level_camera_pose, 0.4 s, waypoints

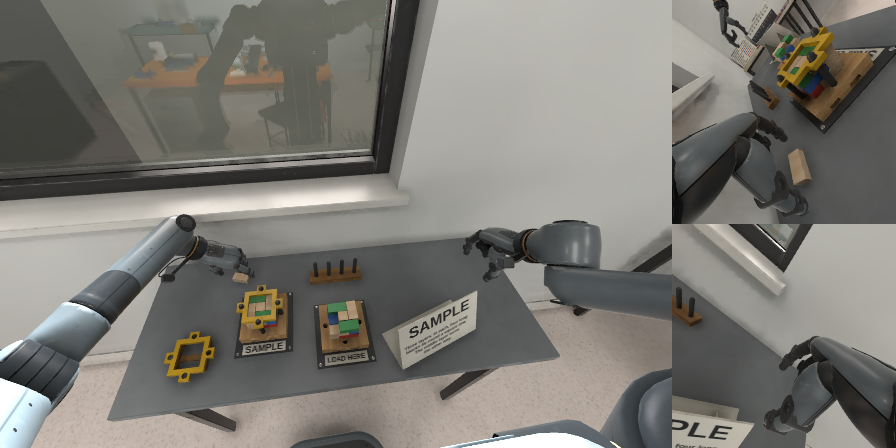R 349 522 368, -1 100 0, -13 0 99, 41, tips 17 7 124, 27 85 125, 6 44 75, -13 40 66. L -303 672 439, 3 98 21, -100 4 -2, 55, tips 17 3 124, 28 -95 125, 6 -44 75, -13 -40 67. Base. Camera 1517, 0 72 69, 100 0 0
R587630342499600500487500599041t500500500i500500500m500500500r500500500 L424668360503598521400504498055t500500500i500500500m500500500r500500500 B500500500

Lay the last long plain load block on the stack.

R587630342499600500487500599040t501500500r500500499 L425670360503598521400504498047t500492500i499507500
